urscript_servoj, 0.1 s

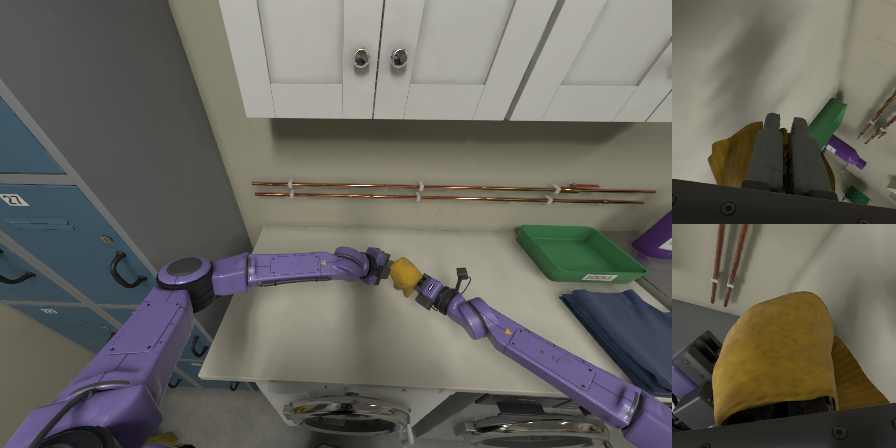R joints 53 58 103 107 48 0 77, 578 -92 135, 63 75 -21, 28 -47 -84, 13. L joints 76 27 87 92 -124 -35 -29, 606 -66 123, 55 -62 -56, 55 -24 80, 10. Torso joints 826. Base. Head 11 40. Camera 133 17 674, 75 15 -64, 20 -98 0
servoj([0.9223, 1.0127, 1.7958, 1.8727, 0.8343, -0.0056, 1.3405]) # right
rq_move(221) # right
servoj([1.3283, 0.4790, 1.5183, 1.6127, -2.1726, -0.6110, -0.5055]) # left
rq_move(228) # left
set_torso([0.826])
set_base([0.000, 0.000, 0.0000])
set_head([0.2005, 0.6996])

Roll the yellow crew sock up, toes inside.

servoj([0.9311, 1.0111, 1.7837, 1.8723, 0.8365, -0.0066, 1.3429]) # right
rq_move(219) # right
servoj([1.3392, 0.4841, 1.5057, 1.5928, -2.1472, -0.5855, -0.5394]) # left
rq_move(236) # left
set_base([0.000, 0.000, 0.0003])
